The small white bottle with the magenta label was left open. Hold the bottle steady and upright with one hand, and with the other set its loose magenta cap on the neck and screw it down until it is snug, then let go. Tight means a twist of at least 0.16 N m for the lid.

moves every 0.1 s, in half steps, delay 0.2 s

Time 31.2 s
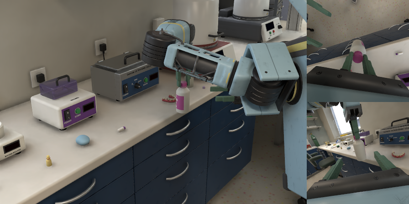C524 R560650600400500492492500600095e684650570 L523639599500600500407500462028e503580524

L391498502500484503500
L392500503500482503500
L395504503500482500500
L398510504501484501500
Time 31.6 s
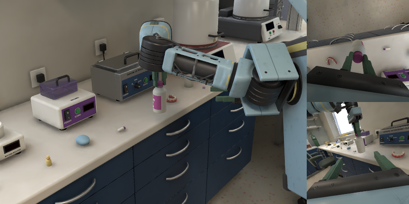C524 R560650600400500492492500600095e684650571 L502638599500600500412500452028e502582522

L405520502501484501500
L425534503501486501500
L446546503500488503500
L473542503499492501500
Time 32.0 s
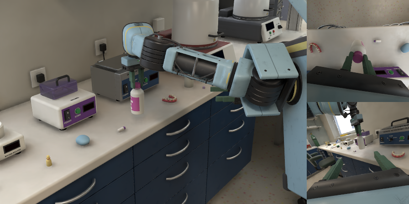C524 R560650600400500492492500600095e684650570 L477641599501600500420501439028e504584528

L490532501500496500500
L500518500
L501510499
hold
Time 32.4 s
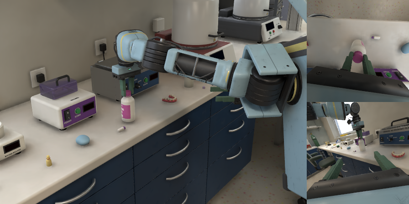C524 R560650600400500492492500600095e684650570 L472649600500600500424500436028e504587530

hold
hold
R500500500 L501506501500498500512
hold
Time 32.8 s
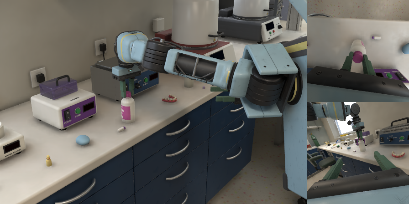C524 R561650600400500492492500600095e684650570 L472650600500600500424500436028e504587530

hold
hold
L500492500500500500520
L500482500
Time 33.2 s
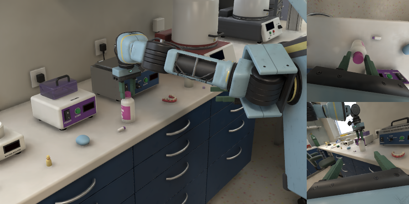C524 R561650600400500492492500600095e684650571 L472651600500600500424500435040e504587530

L500464500
L500446500
L500434500
L500430500
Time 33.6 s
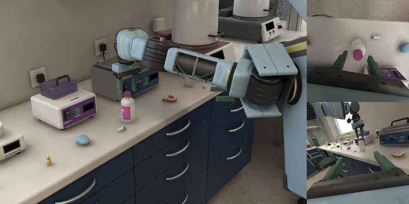C524 R561650600400500492492500600095e684650571 L472645600500600500424500435060e504586530

L500440500
L501460499
L500478500
hold
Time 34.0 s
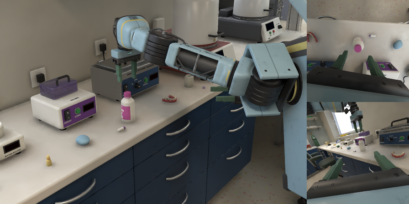C524 R561650600400500492492500600095e684650571 L472631600500600500424500435060e506580530

hold
L500500500
hold
hold
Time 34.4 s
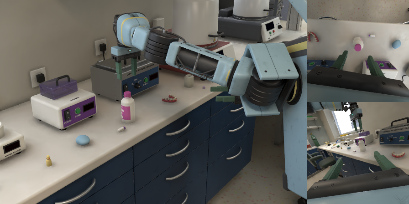C524 R561650600400500492492500600095e684650571 L472629600500600500424500435060e506579531

hold
hold
hold
hold
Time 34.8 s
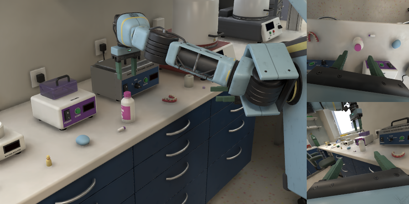C524 R561650600400500492492500600095e684650571 L472629600500600500424500435060e506579531

hold
hold
hold
hold
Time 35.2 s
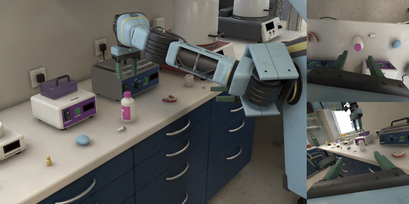C524 R561650600400500492492500600095e684650571 L472629600500600500424500435060e506579531

done
